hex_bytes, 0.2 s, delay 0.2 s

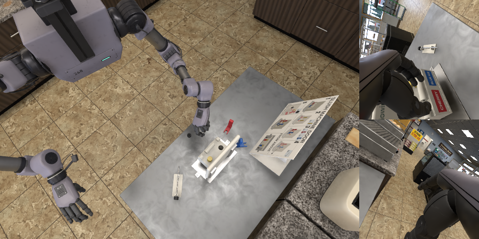R -438 845 40, 18 94 -29, 49 -34 -80, 96, tips 15 -12 123, 26 105 124, 5 106 125, -16 106 122, -40 102 103. L 57 990 396, 38 88 -29, 60 0 80, 40, tips 15 -19 124, 23 -74 126, 5 -74 125, -11 -40 66, -27 -37 59. Base. Camera 2010, -7 91 42, 100 7 0

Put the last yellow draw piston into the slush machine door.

80080080080080080000080080080080080080080080080080080080080080080092996F7EA78E7EA754946800800800800800800800800800800800800800800800800800800
